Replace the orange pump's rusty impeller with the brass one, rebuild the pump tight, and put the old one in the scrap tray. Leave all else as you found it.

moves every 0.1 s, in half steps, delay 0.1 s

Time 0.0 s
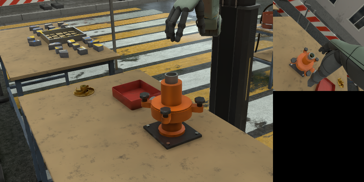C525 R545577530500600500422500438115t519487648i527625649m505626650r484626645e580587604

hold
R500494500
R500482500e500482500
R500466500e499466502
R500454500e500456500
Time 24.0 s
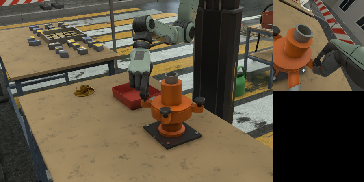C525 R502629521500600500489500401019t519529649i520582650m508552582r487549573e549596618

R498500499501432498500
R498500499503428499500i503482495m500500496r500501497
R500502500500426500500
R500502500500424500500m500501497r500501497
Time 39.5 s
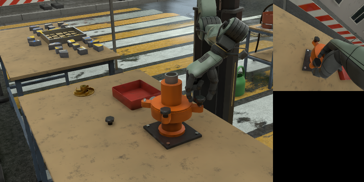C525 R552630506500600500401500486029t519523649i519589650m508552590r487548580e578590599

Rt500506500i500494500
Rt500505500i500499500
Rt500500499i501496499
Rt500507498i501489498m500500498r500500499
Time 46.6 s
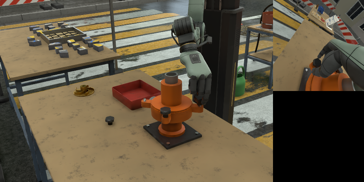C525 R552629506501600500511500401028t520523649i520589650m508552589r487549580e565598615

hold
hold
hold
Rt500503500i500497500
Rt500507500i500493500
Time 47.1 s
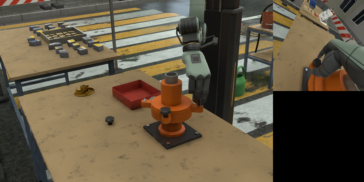C525 R552630506500600499505499400027t520523649i520588650m508552589r487549580e566598616

Rt500510500i501490500
Rt500504500i500495500
Ri500496499
R500500500t500509498i501490497m500501498r500500498
Rt501516496i502483495m500500496r500500496
Rt502519495i503481495
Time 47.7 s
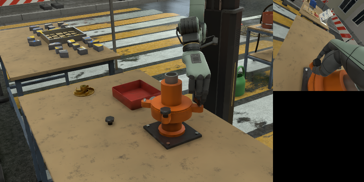C525 R552630506500600500505500400020t520529649i520583650m508552588r487549579e566598616

R500500500500490500500t502519495i503481495m500500496r500500496
R500498500500468500500t501519495m500500496r500500497
R500498500500446500500m500500496r500500497
R500500500501434498500m500500496r500500497
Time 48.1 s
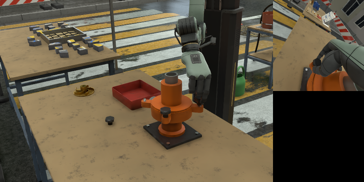C525 R552630506500600500516500401019t520530648i520582650m508552584r487549574e564597615

R500500500503430499500
R500500500502426501500m500500496r500501497
R500500500500422500500
R500500500501420498500m500501497r500501497
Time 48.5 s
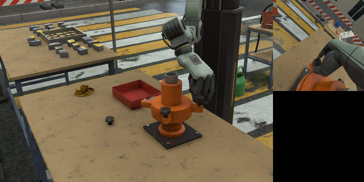C525 R552630506499600500570500428019t520530648i520582650m508552578r487549570e556589602

R500500500501420498500
R500500500502422501500r500501498
R500500500502428501500
R501500498502432501500
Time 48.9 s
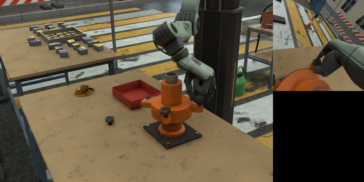C525 R552630506500600499598500480019t520529648i520582650m508553576r487550568e550576586

R501500498502438501500
R500498500502450501500
R500492500500472500500
R503490499
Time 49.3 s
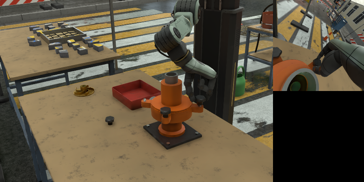C525 R552629506500600500598500519019t520529648i520582650m508553576r487551567e549565576

hold
R499498502502500501500
hold
hold
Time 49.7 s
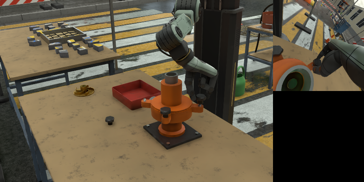C525 R552628506500600500597500523019t520530648i520582650m508553576r487551567e550563575

R501484498500506500500
R504470495500510500500
R516476486500520500500
R529494472500530500500
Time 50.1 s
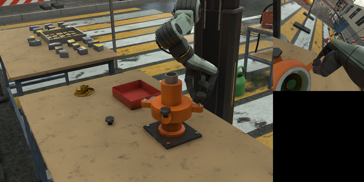C525 R553624505500600500599500517019t520530648i520582650m508553576r487551567e550565576

R540518459500546500500
R546538451500560500500
R548552452498568499500
R544556457498572499500
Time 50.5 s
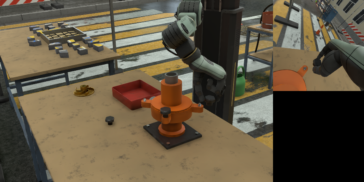C525 R562629496500600501598501479019t519530648i520582650m508553576r487551567e555571580

R536564464497574501500
R530572470496574500500
R522582477496574500500
R517584484497570501500
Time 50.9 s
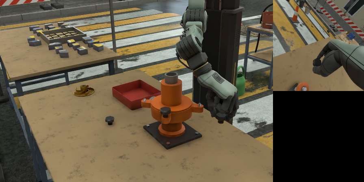C525 R569642489500600501577501436019t519530648i520582650m508553576r487551567e560580587

R511578492497556501500t503518495m500501499r499501500
R504568495497540501500
R501552498497522501500
R500536500496508503500
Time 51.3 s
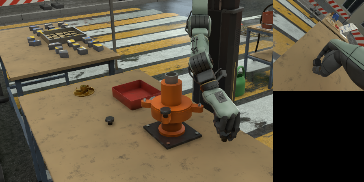C525 R571659486501600501543501410020t520529648i520582650m508554576r486552567e566586594

R499518502
R499506502
R499500502500500500500
hold
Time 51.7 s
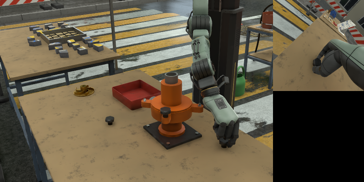C525 R571663486500600500540500408020t521529648i520582650m508554575r486552567e567587595

R500500500t501514497i502486497
Rt500505499i500495499
R500502500t500499500i500501500
R500502500
Rt500499500i500501500
